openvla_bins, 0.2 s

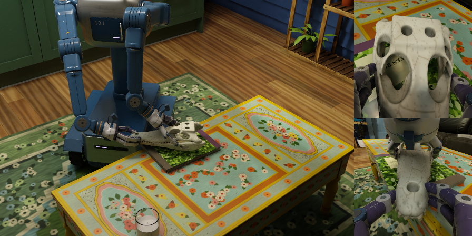R -171 83 1872, 95 25 20, 7 44 -89, 40, tips 0 -31 145, 12 25 146, -12 27 147. L -5 72 1870, 72 62 31, -5 50 -87, 108, tips 0 63 147, 12 -62 147, -12 -62 147. Camera 1181, 1 -83 -56

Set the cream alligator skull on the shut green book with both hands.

128 128 128 128 128 128 53 128 128 128 128 128 128 128 128 128 128 128 128 128 128 128 188 128 128 128 128 128 128 128 128 128
